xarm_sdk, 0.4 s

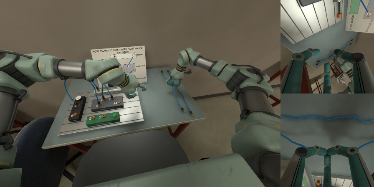R 585 -348 79, 8 8 -99, -88 48 -4, 4, tips 0 -9 134, 9 4 133, -9 6 134. L 460 -62 203, 39 -43 -82, 92 27 29, 44, tips 0 30 147, 26 -15 147, -26 -15 146. Base. Head -10 48. Camera 104 -15 573, 66 -12 -75, -17 -98 0
right.set_servo_cartesian([585.2, -347.8, 78.9, -177.8, 6.2, -118.4])
right.set_gripper_position(23)
right.move_thumb(0.0, -9.2, 133.5)
right.move_index(8.6, 3.6, 132.6)
right.move_middle(-9.3, 6.2, 133.7)
left.set_servo_cartesian([460.2, -62.4, 202.8, 160.4, 29.8, 96.4])
left.set_gripper_position(263)
left.move_thumb(0.0, 29.8, 146.8)
left.move_index(25.9, -15.1, 146.6)
left.move_middle(-26.1, -15.2, 146.3)
base.move(0.0, 0.0, 0.0)
head.move(-10.0, 48.0)

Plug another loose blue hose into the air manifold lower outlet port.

right.set_servo_cartesian([581.7, -285.4, 122.0, -177.1, 17.3, -134.1])
right.set_gripper_position(0)
right.move_thumb(0.0, -4.9, 130.6)
right.move_index(3.4, 1.7, 129.2)
right.move_middle(-2.7, 1.6, 129.3)
left.set_servo_cartesian([454.9, -85.6, 180.0, 162.4, 27.5, 98.5])
left.set_gripper_position(261)
left.move_index(25.3, -14.7, 146.8)
left.move_middle(-26.2, -15.2, 146.2)
base.move(0.1, 0.0, 0.0)
